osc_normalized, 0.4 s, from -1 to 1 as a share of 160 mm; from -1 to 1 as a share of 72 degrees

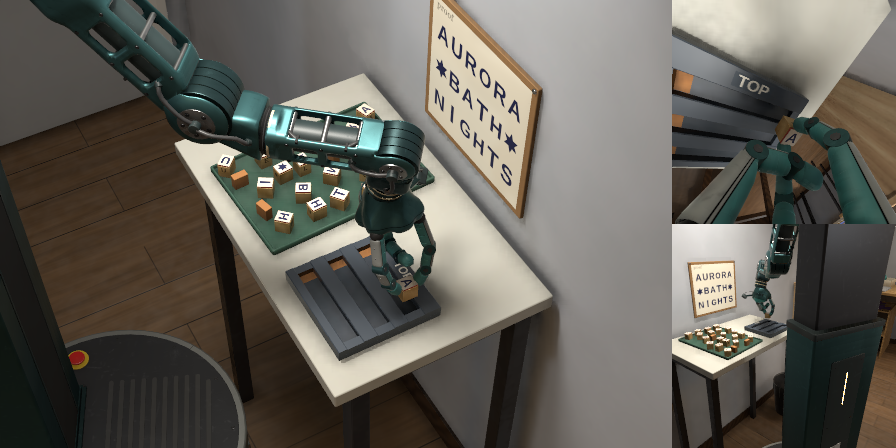R 543 -152 73, 15 -34 -93, 36 -85 37, 32, tips 0 30 106, 19 11 157, -19 11 157. Base. Camera 391 -1190 1357, 4 67 -74, 100 -8 -2

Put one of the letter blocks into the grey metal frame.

[0.002, -0.021, -0.100, 0.000, 0.000, 0.000, 0.77, 0.000, 0.000, 0.000, 0.000, 0.000, 0.000, 0.000, 0.000, 0.000, 0.000, 0.000, 0.000]
